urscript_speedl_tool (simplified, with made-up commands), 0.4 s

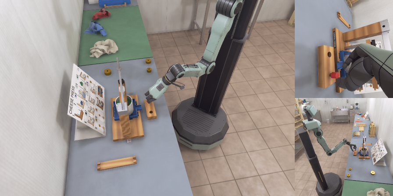R -3 1019 886, -41 85 34, -63 0 -78, 20, tips 20 29 148, 20 83 150, 8 52 89, -13 48 80. Base. Camera 1969, -2 75 66, 100 3 0

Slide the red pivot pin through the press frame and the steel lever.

speedl(in_tool([0.003, -0.001, 0.020, 0.00, 0.00, 0.00]), a=5)
rq_move(209)
set_thumb([0.000, 0.000, 0.000])
set_index([0.001, 0.005, 0.000])
set_middle([0.000, 0.000, 0.000])
set_ring([0.000, 0.000, 0.000])
set_base([0.000, 0.000, 0.000])
